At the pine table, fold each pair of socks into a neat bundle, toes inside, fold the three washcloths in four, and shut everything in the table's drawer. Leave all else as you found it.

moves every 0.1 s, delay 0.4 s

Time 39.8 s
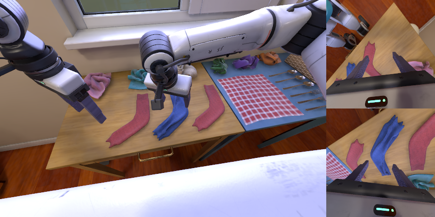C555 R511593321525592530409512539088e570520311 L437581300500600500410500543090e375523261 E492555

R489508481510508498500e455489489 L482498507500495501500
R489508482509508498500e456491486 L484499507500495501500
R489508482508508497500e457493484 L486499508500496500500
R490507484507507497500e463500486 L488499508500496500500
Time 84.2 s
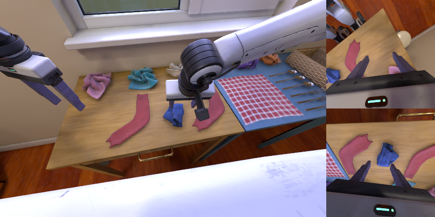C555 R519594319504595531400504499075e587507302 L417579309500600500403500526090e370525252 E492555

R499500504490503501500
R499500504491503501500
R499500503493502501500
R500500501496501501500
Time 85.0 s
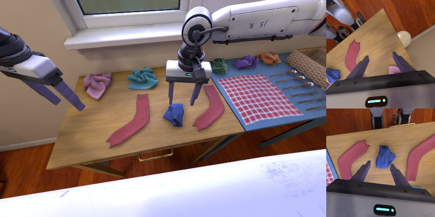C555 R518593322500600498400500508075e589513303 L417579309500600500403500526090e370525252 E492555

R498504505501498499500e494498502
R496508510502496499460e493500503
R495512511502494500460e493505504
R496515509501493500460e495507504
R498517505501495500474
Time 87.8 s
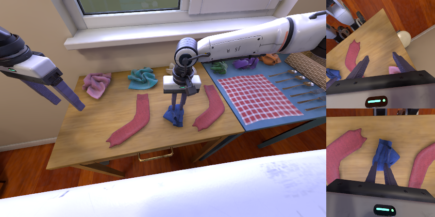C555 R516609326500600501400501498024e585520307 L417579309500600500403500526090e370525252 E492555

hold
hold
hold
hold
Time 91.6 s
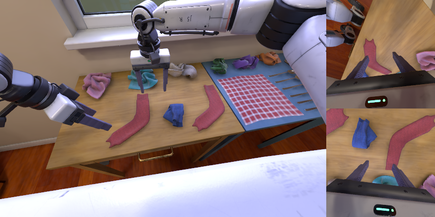C555 R487594341501600500401501489089e555517311 L443592300523595520423505563090e366532244 E492555

R487516499 L517514496505505497500
R493509500 L509508498503503498500
R498503500
L500500500
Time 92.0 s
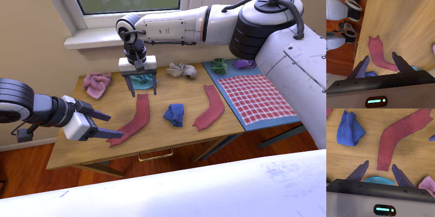C555 R476601340501600500401501488089e543522310 L453600298532591527433502574087e366537243 E492555

hold
hold
hold
R500504500 L500504500
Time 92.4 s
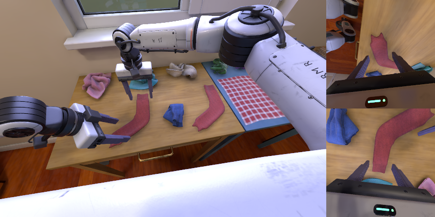C555 R472606340500600500401500488086e540525310 L458604297536588530437500578086e366540243 E492555

R501508500 L500509501e501500502
R502512500 L500512501
R502513500 L500512501
R501512500 L500511500
R501509501 L500509500
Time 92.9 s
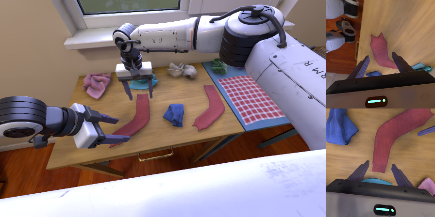C555 R472606340500600500401500488086e540526310 L458605297536588530437500578086e366540243 E492555

R501505500 L500506500
hold
hold
R500500500
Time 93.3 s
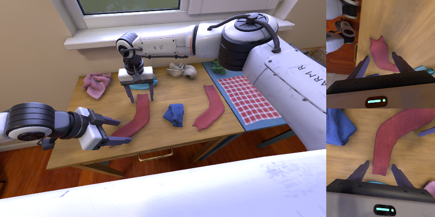C555 R473611340500600500401500488086e540528310 L458610297537588530437500578086e367541243 E492555

hold
R500501500
L500501500
R500502500 L500502500
R500501500500500500488 L500502500500500500488
R500501500
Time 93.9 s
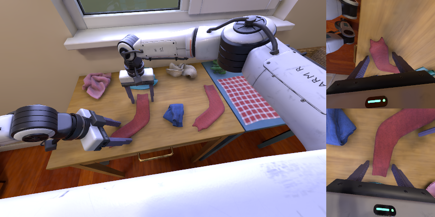C555 R473613340500600500401500488086e540529310 L458612297536588530437500578086e367542244 E492555

hold
hold
hold
L500502500
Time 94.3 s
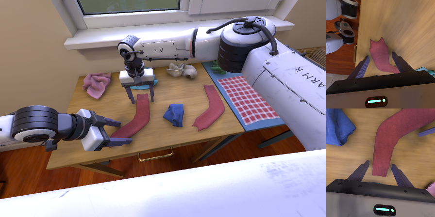C555 R473613340500600500401500488086e540529310 L458612297536588530437500578086e367542244 E492555

R500501500500500500488 L500502500500500500487
hold
R500501500500500500490 L500502500500500500490
R500501500500500500490 L500502500500500500490
R500501500500500500497 L500503501499500500496
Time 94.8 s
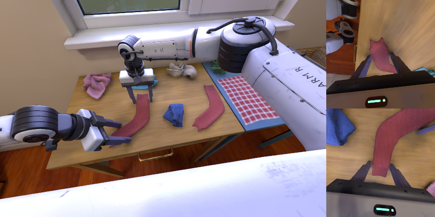C555 R473613340500600500401500488074e540529310 L458612297536588530437500578074e367542244 E492555

hold
L500502500
L500502500500500500500
hold
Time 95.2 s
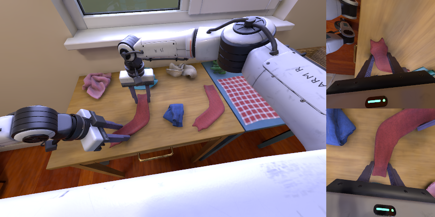C555 R473613340500600500401500488051e540529310 L458612297537588530437500578052e367542243 E492555

hold
R500501501500500500490 L500502500500500500490
L500502500500500500490
R500502501500500500497 L500502500499500500490
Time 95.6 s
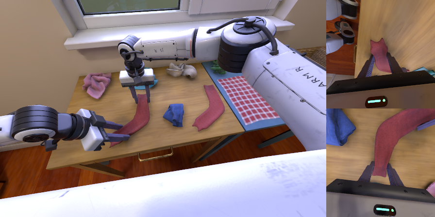C555 R473613340500600500401500488048e540529310 L457612297536588530437500578048e367542244 E492555

hold
R500501500 L501502500500500500494
hold
hold
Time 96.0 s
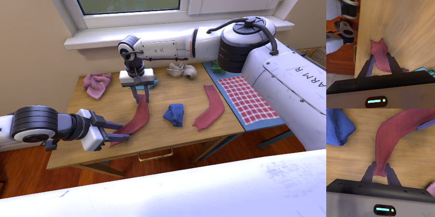C555 R473613340500600500401500488035e540530310 L457612297537588530437500578048e367542244 E492555

hold
R500501500500500500490 L500501500500500500490
L500502500500500500490
L501502500500500500497
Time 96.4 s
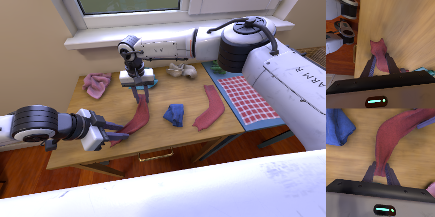C555 R473613340500600500401500488035e540529310 L457612298536588530437500578037e367542244 E492555

hold
R500501501500500500497
L500501501
R500502501500500500490 L500501501500500500490
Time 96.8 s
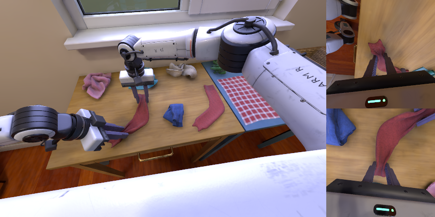C555 R473613340500600500401500488026e540529310 L457612297536588530437500578024e367542244 E492555

R500501501 L500502501
L500502501500500500497
hold
R500502500500500500494 L500502501500500500494
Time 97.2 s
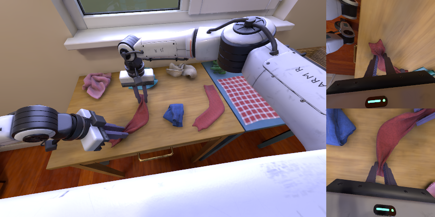C555 R473613340500600500401500488014e540530310 L457612297536588530437500578015e367542244 E492555

R500501500500500500494 L500501501500500500494
hold
L500502500
hold
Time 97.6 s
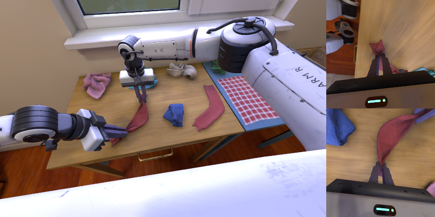C555 R473613340500600500401500488006e540530310 L457612297536588530437500578006e367542244 E492555

hold
hold
R500502500
hold
hold
R500501500
hold
hold
L500501500
hold
hold
L500502500
hold
R500502500
hold
hold
R500501500
hold
hold
hold
L500501500
R500502500
L500502500
R500501500
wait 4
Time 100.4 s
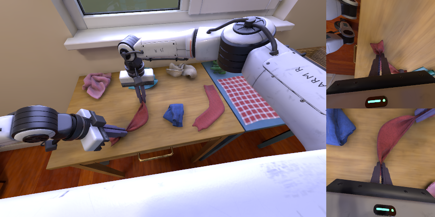C555 R473613340500600500401500488006e540530310 L458612297536588530437500578006e367542243 E492555

R500502500 L500501500
hold
R500501500 L500502500
hold
hold
hold
R500502500
L500501500
R500501500
L500502500
hold
hold
hold
R500502500
L500501500
hold
R500501500 L500502500
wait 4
R502492501 L502492501
R504481501 L504482501
R506474502 L507475501
R508474502 L509474501
R511478502 L511478502
R513483503 L514483503
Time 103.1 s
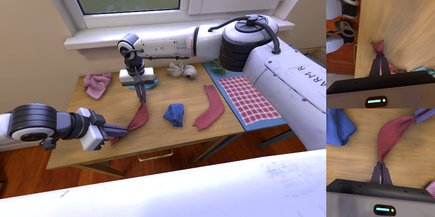C555 R474611340500600500401500488006e541529310 L458609297536588530437500578006e367542244 E492555

R518487503 L518487503
R523489504 L523489504
R529491506 L529490506
R535491507 L534491507e526495539
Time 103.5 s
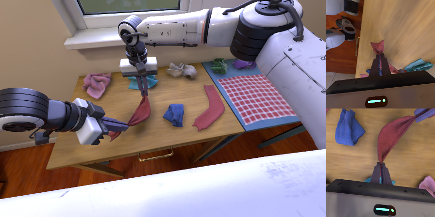C555 R478600341500600500401500488006e545523311 L462599298536588530437500578006e368538248 E492555

R540492507 L539492507e531494541
R543493507 L542494507e538497541
R545495508 L544495508e540497538
R546496509 L545496508
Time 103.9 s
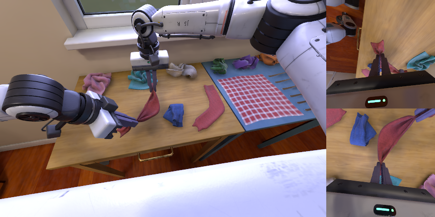C555 R489596343500600500401500488006e555519311 L474594301536588530437500578006e375538261 E492555

R545498508 L544497508
R544500507 L542499507
R543500508 L542500508
R543501508 L543501508
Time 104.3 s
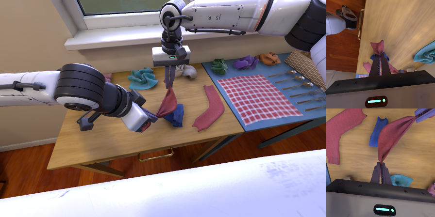C555 R508594346500600500401500488006e572518310 L493592304536588530437500578006e391536279 E492555

R544503508 L543502508500501500500e543498515
R544504508e524502488 L543503508e542498511
R542503508 L541503507e539500508
R538503508500501500500 L538504507
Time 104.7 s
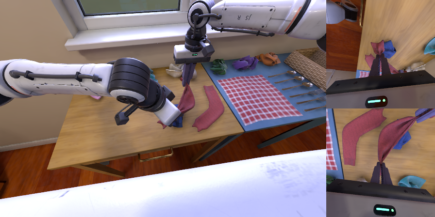C555 R528594350500600500401500488006e587518306 L512592307536588530437500578006e410537290 E492555

R535507506 L534507506
R531506506e513502493 L531506506
R526507505e510501494 L525507504500501499500
R521509504500501499500 L520508504
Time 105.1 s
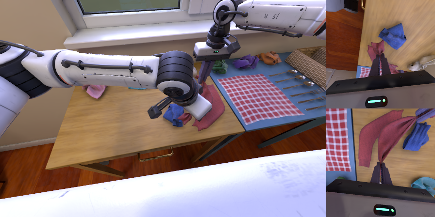C555 R547593353500600500401500488006e598518300 L530592311536589529437500578006e429534296 E492555

R516514503 L516514504
R513518503 L513518502
R510521502 L510521501
R507521501 L507520502
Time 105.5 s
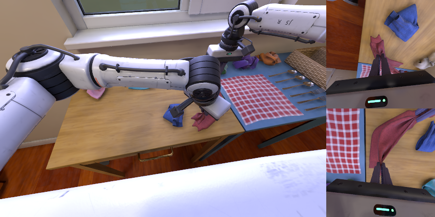C555 R560597356500600499401500489006e605521297 L543596313537589528438500578006e443536296 E492555

R504513501 L504513501
R501504501501500500500
R500499500
hold
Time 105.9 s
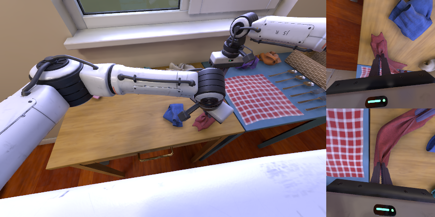C555 R565605357500600499401500489006e606524296 L549604314537589529438500579006e449540295 E492555

hold
hold
hold
hold
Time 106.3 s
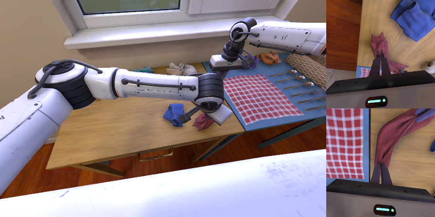C555 R566607357500600500401500489006e607525296 L549606314537588529438500579006e450542295 E492555

hold
R500503500 L499502500
R499505500 L499504500
R498507500 L499506500
R498507499 L498507500
R499506499 L498506500
R499505500 L499505500
hold
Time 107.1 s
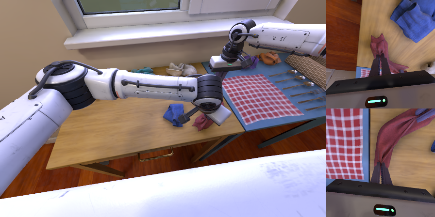C555 R565608357500600500401500489006e607526296 L549607314537588529438500579006e449543295 E492555

R500501500
hold
hold
hold
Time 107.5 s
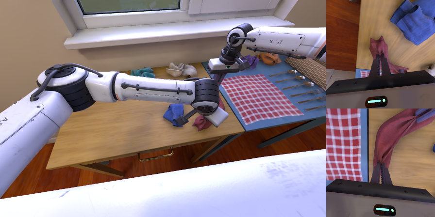C555 R565611356500600500401500489006e607527296 L548609314537588529438500579006e449544295 E492555

R500500500500500500516 L500500500500500500516
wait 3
R500500500500500500522 L500500500500500500522
hold
hold
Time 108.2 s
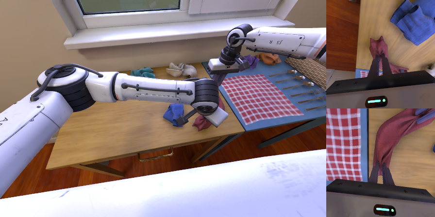C555 R565611356500600500401500489022e607527296 L548609314537588529438500579020e449544295 E492555

hold
R500500500500500500522 L500500500500500500522
hold
hold
hold
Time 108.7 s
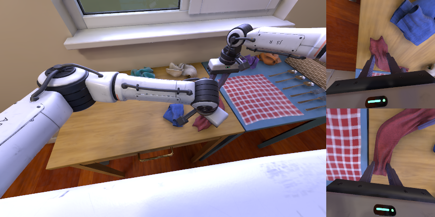C555 R565611356500600500401500489044e607527296 L548609314537588529438500579044e449544295 E492555

R500500500500500500522 L500500500500500500522
hold
hold
hold
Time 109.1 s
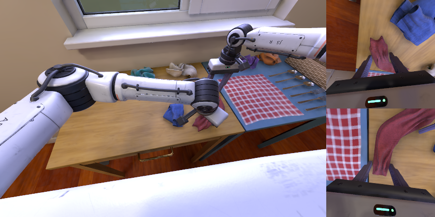C555 R565611356500600500401500489066e607527296 L548609314537588529438500579066e449544295 E492555

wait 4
R500489500 L500490499
R500479500 L500481499
R500477500 L500477500
R500481499 L499479500499499501500
R500486499499501500500 L496481500498498502500
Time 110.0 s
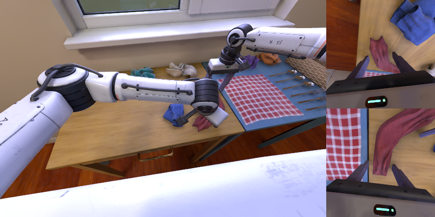C555 R565611356500600500401500489088e607527296 L548609314537588529438500579088e449544295 E492555

R500490498499503500500 L491483499497497503500e500486501
R499491497500504501500 L483484498496497503500e491484502
R499492495500504500500e504493495 L476483497496497503500e486487503
R500493492500504500500 L469483497496496504500
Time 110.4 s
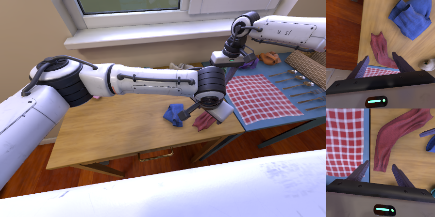C555 R565602356500600500401500489088e607524295 L548600314536589528438501578088e449540295 E492555

R498492491500504500500 L463485496495496504500
R499495489500504500500 L456487495495496504500
R498495488500504500500 L451487495495495504500
R497495486500504500500 L448488494495495505500
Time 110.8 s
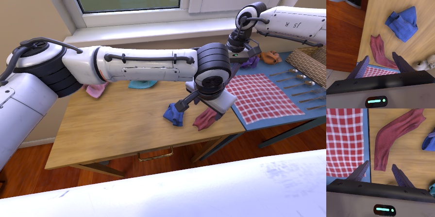C555 R565597355500600500400500495088e608521294 L541592313531592525434502575088e445533296 E492555

R497496486500504500500 L447489495494496505500e462492493
R498498485499504500500 L447490495494496505500e460491490
R497499484500505500500 L448491495494495505500
R495499482503509498500 L450492496495495505500
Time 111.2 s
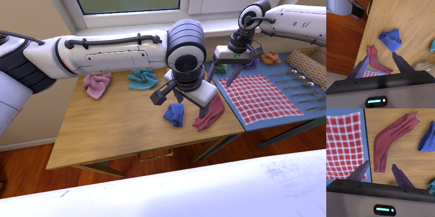C555 R564595350500600500400500501088e611520291 L522586311525595521429503570088e431531296 E492555

R494500481506512496500 L451492497495495505500
R492502478507513495500e504493495 L450494498495495505500
R489502475507514494500 L449494498495495505500
R487502473507514494500 L450495498495494505500
